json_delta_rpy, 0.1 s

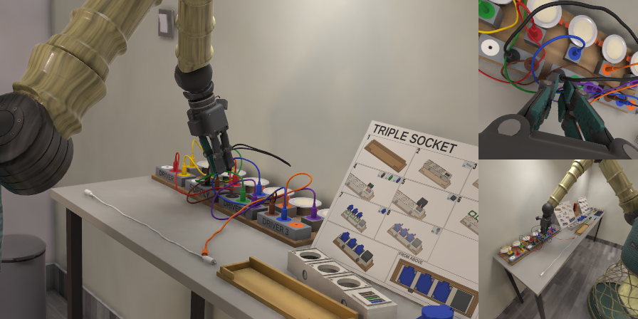R 793 -277 963, 23 -25 -94, -48 -87 11, 12. Camera -928 -932 1422, 92 32 -24, 34 -94 4

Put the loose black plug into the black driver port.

{"arm": {"position": {"x": 0.6, "y": -1.2, "z": -11.0}, "rotation": {"roll": 0.7, "pitch": -1.5, "yaw": -1.2}, "grip": 0.00}}
